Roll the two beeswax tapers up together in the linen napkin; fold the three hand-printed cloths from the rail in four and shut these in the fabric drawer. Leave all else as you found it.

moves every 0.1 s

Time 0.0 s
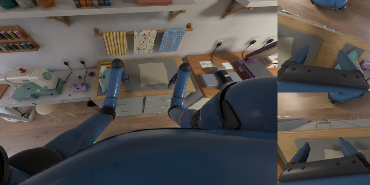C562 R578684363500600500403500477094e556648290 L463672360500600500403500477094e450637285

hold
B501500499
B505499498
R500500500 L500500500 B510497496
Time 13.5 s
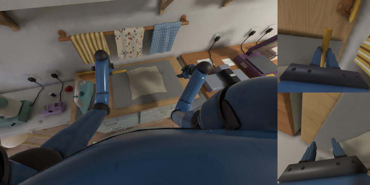C562 R582652374488584553438535430050e560649284 L441654376494596527478473594021e443635289

L544504494
L544505494
L544505493499500500500
L544505492
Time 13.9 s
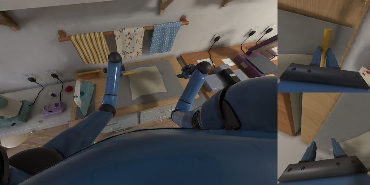C562 R582652374488584553438535430050e560649284 L461657373494597525478474594021e452635288

L543506493499500499500
L543507493
L542507492499501499500
L542509492498501499500
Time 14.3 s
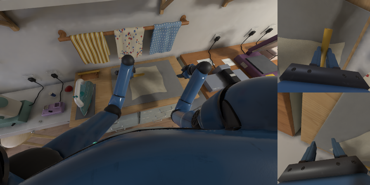C562 R582652374488584553438535430050e560649284 L480660370494597523478476595021e460634286

L541512493497500499500
L539514492496500499500
L535515492496500499500
L530515493497500499500
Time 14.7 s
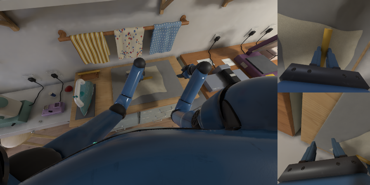C562 R582652374488584553438535430050e560649284 L495665367495598519478481596021e467632287

L522512494498500499500
L515508496498500499500
L507503498499500499500
hold
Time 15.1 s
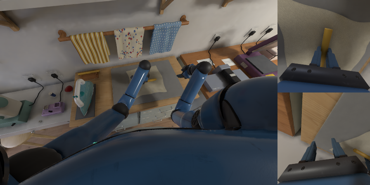C562 R582652374488584553438535430050e560649284 L504670365496599515478484596021e470630287

L500499500
hold
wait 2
L500500500
L500501500
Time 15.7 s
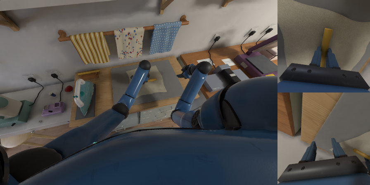C562 R582652374488584553438535430050e560649284 L505670365496599515478484596021e470630287

L501503500
L501504500
L501505500
L501505500
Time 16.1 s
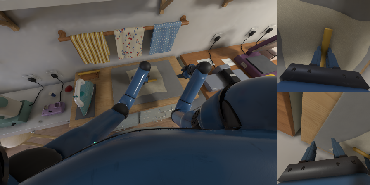C562 R582652374488584553438535430050e560649284 L505672365496599515478484596021e470630287

L501504500
L501502500
L500499500
hold
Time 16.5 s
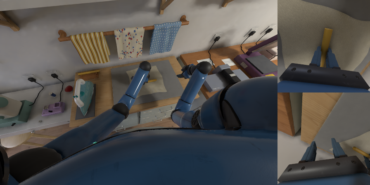C562 R582652374488584553438535430050e561649285 L505673365496599515478484596021e471630287

hold
hold
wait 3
L500500500500500500510
hold
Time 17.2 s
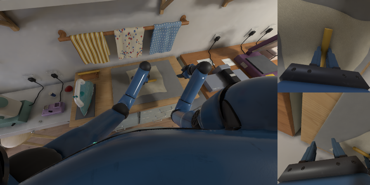C562 R582652374488584553438535430050e560649284 L505673365496599515478484596021e471630287

hold
hold
hold
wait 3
L500490498
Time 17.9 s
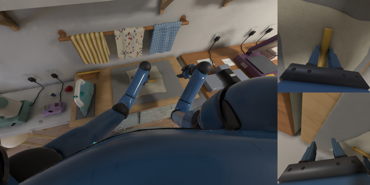C562 R582652374488584553438535430050e560649284 L505673365496599515478484596031e471630287

L499480497
L496478499501499500500
L489481502502499501500
L474484506503500501500
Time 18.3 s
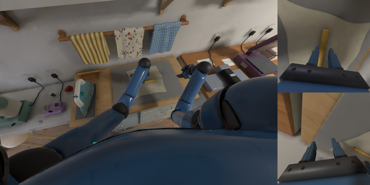C562 R582652374487584553438535430050e560649284 L503664365496598517477482596031e470630287

L461487509504500501500
L453489511504500501500
L451491511504500501500
L455493509
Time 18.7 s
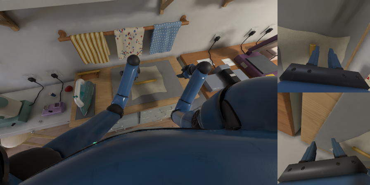C562 R582652374488584553438535430050e561649284 L483659369495597523477476594031e462634287

L458494507501500501500
L459494507
L459495507
L459495506501500500500
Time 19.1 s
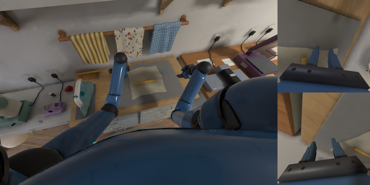C562 R582652374487584553438535430050e560649284 L465657373494597524478475594031e453634288

L458495506
L457495506
L458495505501500501500
L459496504
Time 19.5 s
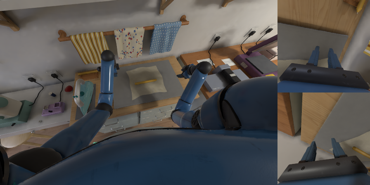C562 R582652374488584553438535430050e561649284 L446655375494597525478474594031e445634289

L458497503
L458497502501500500500
L458497500
L458497498
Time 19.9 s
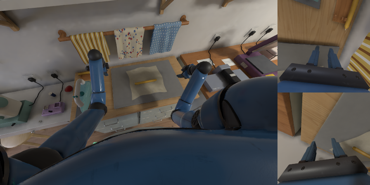C562 R582652374487584553438535430050e560649284 L429653376494596526478473594031e436634290

L458498497499500500500
L459499496498500500500
L459498495498499500500
L458498495498499500500
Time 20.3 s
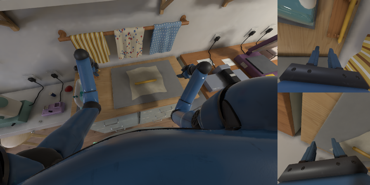C562 R582652374488584553438535430050e560649284 L408653374494597524477475594031e428632291

L458499495498500500500
L457499496
L456500497499500500500
L455503499498500500500
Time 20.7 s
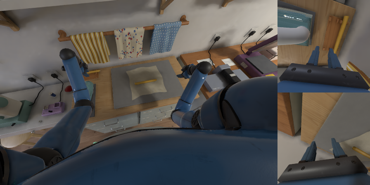C562 R582652374488584553438535430050e560649284 L389653373495597522477478595031e418628292

L457506503
L469510512
L482515521502500501500
L489521529504500501500
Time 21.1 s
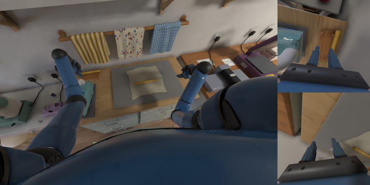C562 R582652374488584553438535430050e561649284 L375657378495598521477478595031e411621296

L492525534504500501500
L495525532
L497523525
L499519514
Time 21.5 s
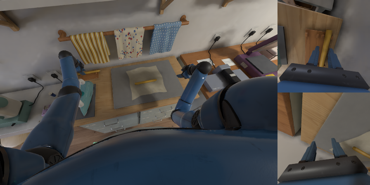C562 R582652374488584553438535430050e560649284 L371667390495597524478475594031e408608304

L500514506
L501507502
L501501501
hold
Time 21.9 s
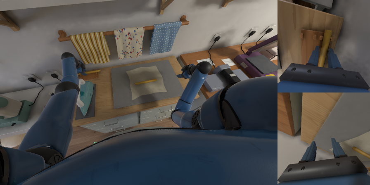C562 R582652374488584553438535430050e560649284 L371672392494597525478475594031e408605306

hold
L500501501
L501503501
L501504502501500500500
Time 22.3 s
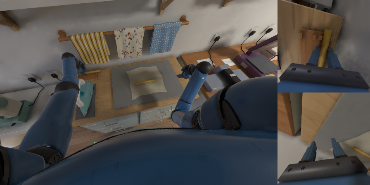C562 R582652374488584553438535430050e561649284 L371673393494597525478475594031e408604306

L501505502
L500503501
hold
hold
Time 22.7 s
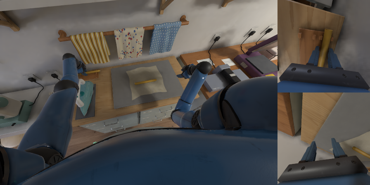C562 R582652374488584553438535430050e560649285 L371674394494596526478474594031e407602307

L500502501500500500496
hold
hold
hold
hold
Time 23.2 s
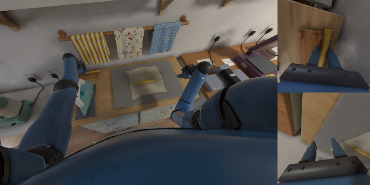C562 R582652374488584553438535430050e560649285 L371674394494597525478474594031e407602307

hold
hold
L500502500500500500496
hold
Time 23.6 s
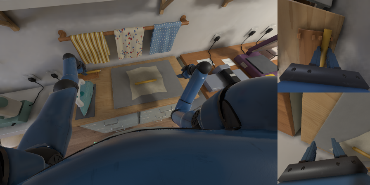C562 R582652374488584553438535430050e560649285 L371674394494597525478474594023e407602307

L500501500500500500496
hold
L500501500500500500496
hold
L500501500500500500496
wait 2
L500492498
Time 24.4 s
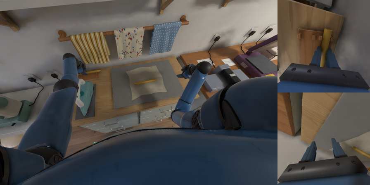C562 R582652374488584553438535430050e560649285 L372674393494597525478474594021e407602307

L501482496
L502476489499500500500
L504474480
L507474471498500499500
